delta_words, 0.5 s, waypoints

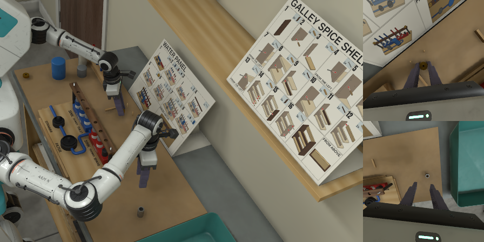R 60 1249 996, 0 100 0, 21 0 -98, 44. L -40 1420 1487, 26 97 0, -2 0 -100, 27. Base. Camera 1452, 11 69 71, 99 -15 0

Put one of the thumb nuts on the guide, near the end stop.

R right 0 L up 24 near 3 cw 1 close 27 B500500500
